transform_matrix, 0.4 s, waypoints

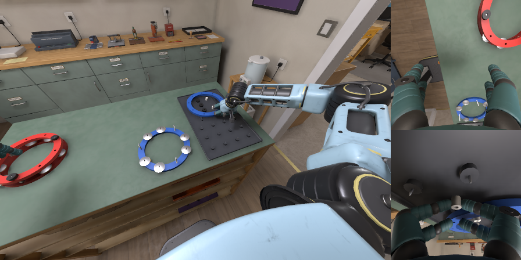R 550 -420 11, 47 -16 -87, 34 94 1, 10, tips 19 -13 110, 19 14 110, -19 13 109, -19 -13 109. L 437 342 199, 0 0 -100, 98 -21 0, 112, tips 19 66 131, 19 -66 131, -19 -66 131, -19 66 131. Base. Head -26 49. Camera 123 -34 498, 59 -29 -76, -44 -90 0
right matrix: -0.816 0.341 0.468 0.550 0.298 0.940 -0.164 -0.420 -0.496 0.005 -0.869 0.011; gripper: 0.010; thumb: 0.019 -0.013 0.110; index: 0.019 0.014 0.110; middle: -0.019 0.013 0.109; ring: -0.019 -0.013 0.109
left matrix: 0.214 0.977 0.000 0.437 0.977 -0.214 0.001 0.342 0.001 0.000 -1.000 0.199; gripper: 0.112; thumb: 0.019 0.066 0.131; index: 0.019 -0.066 0.131; middle: -0.019 -0.066 0.131; ring: -0.019 0.066 0.131
base: 0.000 0.000 0.000
head: -0.460 0.856

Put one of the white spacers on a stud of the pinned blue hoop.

right matrix: -0.816 0.341 0.467 0.550 0.299 0.940 -0.165 -0.421 -0.495 0.005 -0.869 0.010; gripper: 0.011; thumb: 0.019 -0.014 0.109; index: 0.019 0.014 0.109; middle: -0.019 0.015 0.110; ring: -0.019 -0.005 0.109
left matrix: 0.214 0.977 0.000 0.437 0.977 -0.214 0.000 0.342 0.000 0.000 -1.000 0.199
